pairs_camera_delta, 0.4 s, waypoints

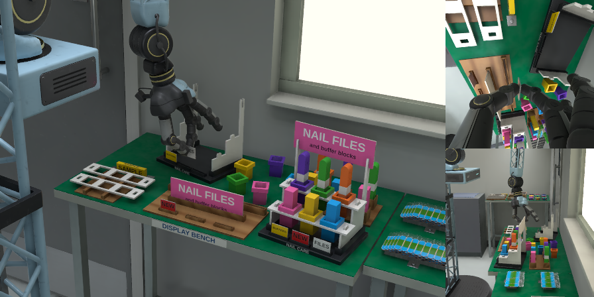R -92 -9 1726, 27 85 45, 54 -52 66, 0, tips 0 -12 176, 30 100 173, 0 9 179, -30 101 174. Camera 1605, 2 -91 -41

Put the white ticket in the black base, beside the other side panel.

position x=+19 y=+8 z=+81 rotation rx=+0.1 ry=+5.2 rz=+1.9 thumb thumb_x=+0 thumb_y=+6 thumb_z=-2 index index_x=+0 index_y=+0 index_z=+0 middle middle_x=+0 middle_y=-9 middle_z=-4 ring ring_x=+0 ring_y=+0 ring_z=+0
